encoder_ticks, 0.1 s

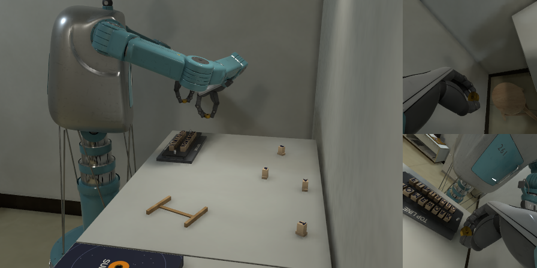R joints 77 34 -77 87 109 -91 -94, 426 -134 103, 0 1 -100, -83 56 0, 19, tips 15 28 124, 23 63 125, 6 62 125. L joints 71 32 -90 137 27 -112 109, 384 110 103, 1 0 -100, -97 -25 -1, 19, tips 15 -29 124, 24 -64 125, 6 -63 125. Torso joints 267. Base. Camera 35 -1676 564, 22 92 -32, 97 -23 0
2926,2430,1167,3041,3287,1008,979,19,15,28,124,23,63,125,6,62,125,2861,2411,1019,3604,2360,776,3289,19,15,-29,124,24,-64,125,6,-63,125,267,0,0,2048

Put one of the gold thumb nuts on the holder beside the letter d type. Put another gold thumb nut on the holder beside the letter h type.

2927,2383,1145,3083,3273,945,913,4,17,43,119,22,54,122,5,55,122,2860,2412,1020,3601,2364,776,3286,5,17,-44,120,23,-56,123,6,-57,123,267,0,0,2048
